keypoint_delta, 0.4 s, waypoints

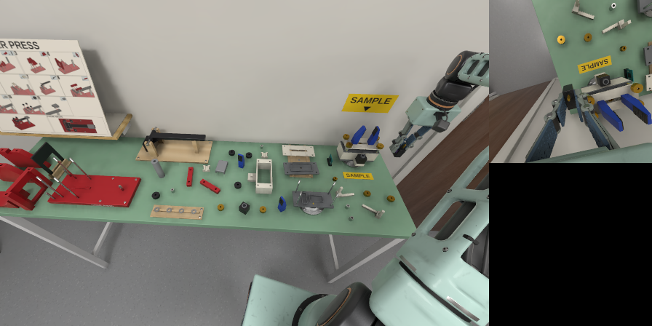R 536 517 500, 0 100 4, -100 -1 8, 19. Base. Camera 653, 0 77 64, 100 0 0

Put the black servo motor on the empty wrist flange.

R430480470489500487514501505 B500500500
